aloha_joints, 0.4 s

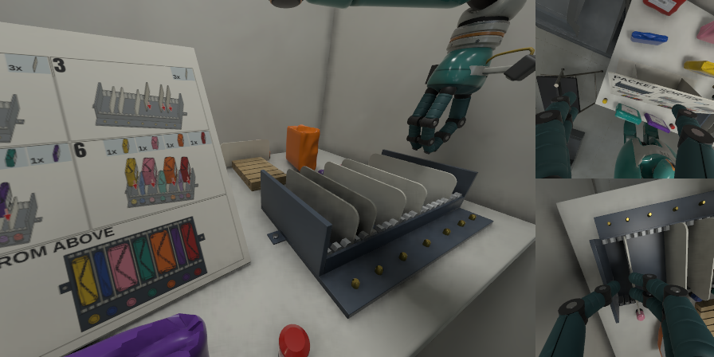R joints 108 30 105 129 86 92 -17, 193 -525 124, 4 3 -100, 47 88 5, 11, tips 0 -15 146, 12 14 147, -12 13 146. L joints 121 58 -65 79 -72 113 -36, 509 170 356, 0 0 -100, 0 -100 0, 126, tips 0 75 145, 12 -74 147, -12 -74 147. Torso joints 447. Base. Head -45 24. Camera 171 -64 202, 65 -64 -41, -71 -71 0
[2.112, 1.008, -1.138, 1.381, -1.259, 1.966, -0.629, 1.00, 0.000, 0.075, 0.145, 0.012, -0.074, 0.147, -0.012, -0.074, 0.147, 1.890, 0.525, 1.825, 2.245, 1.508, 1.597, -0.305, 0.09, 0.000, -0.015, 0.146, 0.012, 0.014, 0.147, -0.012, 0.013, 0.146, 0.447, 0.000, 0.000, 0.000, -0.783, 0.420]

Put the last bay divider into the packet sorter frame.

[2.115, 1.016, -1.134, 1.401, -1.252, 1.966, -0.613, 1.00, 0.000, 0.075, 0.145, 0.012, -0.074, 0.147, -0.012, -0.074, 0.147, 1.890, 0.537, 1.823, 2.249, 1.506, 1.598, -0.319, 0.09, 0.000, -0.015, 0.146, 0.012, 0.014, 0.147, -0.012, 0.014, 0.146, 0.447, 0.045, 0.013, -0.109, -0.782, 0.420]
